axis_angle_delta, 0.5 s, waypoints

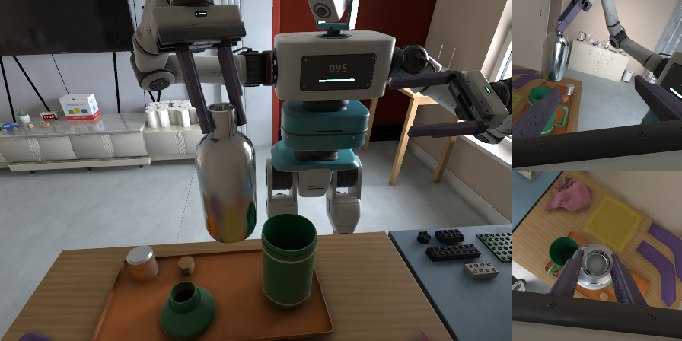R 540 -285 440, 42 21 -88, 47 -88 1, 45. L 378 85 397, -6 -99 -9, -90 1 43, 128. Base. Camera 958 -239 608, -85 0 -53, 2 100 -3

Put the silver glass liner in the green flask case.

right position: -0.7 11.0 -0.3; rotation: 0.34 -0.52 0.78 0.1; gripper: 3.9
left position: 0.0 0.0 0.0
